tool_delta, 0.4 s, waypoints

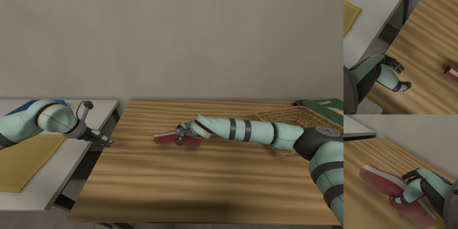R 32 455 377, -37 93 -5, -4 4 100, 32, tips 13 19 104, 17 81 106, 3 47 107. L -252 386 290, 77 64 0, 60 -72 -34, 35, tips 13 -15 104, 17 -63 105, 3 -63 105. Base. Head 0 30. Camera 542, 0 64 77, 100 0 0

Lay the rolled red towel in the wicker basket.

R502504352498496494485t500506499i500500500m501494497 L500500500500500500501t500500500i500500500m500500500 B500500500 E500501
